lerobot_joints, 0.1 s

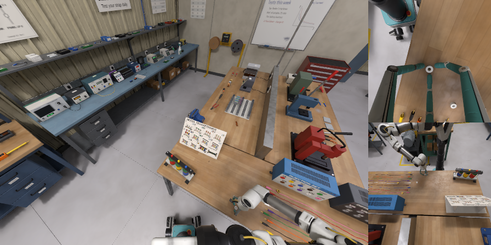R joints 63 100 -102 126 -113 57 -106, 213 -405 12, 0 0 -100, 76 -65 0, 32, tips 0 -22 200, 19 11 200, -19 11 200. Torso joints 492. Base. Camera 53 -13 1137, 69 -1 -73, -2 -100 -1
{"j1.pos": 63.4, "j2.pos": 99.6, "j3.pos": -102.4, "j4.pos": 126.5, "j5.pos": -112.5, "j6.pos": 57.0, "j7.pos": -106.0, "grip.pos": 18, "thumb_x.pos": 0.0, "thumb_y.pos": -22.4, "thumb_z.pos": 199.6, "index_x.pos": 19.5, "index_y.pos": 10.9, "index_z.pos": 199.6, "middle_x.pos": -19.1, "middle_y.pos": 11.1, "middle_z.pos": 199.6, "t1.pos": 491.6, "forward.pos": 0.0, "left.pos": 0.0, "turn_left.pos": 0.0}

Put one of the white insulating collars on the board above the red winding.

{"j1.pos": 63.3, "j2.pos": 99.5, "j3.pos": -102.5, "j4.pos": 126.4, "j5.pos": -112.6, "j6.pos": 56.9, "j7.pos": -106.0, "grip.pos": 14, "thumb_x.pos": 0.0, "thumb_y.pos": -16.4, "thumb_z.pos": 199.6, "index_x.pos": 14.5, "index_y.pos": 8.0, "index_z.pos": 199.6, "middle_x.pos": -14.1, "middle_y.pos": 8.2, "middle_z.pos": 199.6, "t1.pos": 491.6, "forward.pos": 0.0, "left.pos": 0.1, "turn_left.pos": 0.0}
